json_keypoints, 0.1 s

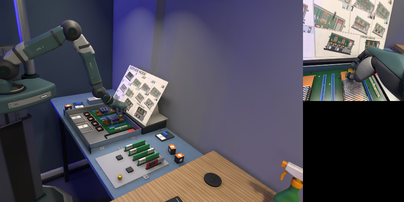R 334 505 910, -18 35 -92, 85 53 3, 15, tips 15 26 125, 15 66 126, 7 45 63. Base. Camera 1090 -450 1548, -45 80 -40, 85 52 9
{"arm": {"points": [355.2, 463.0, 1020.3, 318.9, 495.7, 909.3, 348.5, 514.1, 910.5], "thumb": [15.3, 25.6, 124.6], "index": [15.3, 65.9, 125.8], "middle": [6.7, 45.2, 62.7]}, "base": [0.0, 0.0, 0.000]}

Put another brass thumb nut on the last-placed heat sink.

{"arm": {"points": [355.4, 463.2, 1033.5, 319.4, 496.2, 922.6, 348.0, 514.1, 923.8], "thumb": [14.8, 26.7, 124.6], "middle": [6.7, 44.2, 67.7]}}
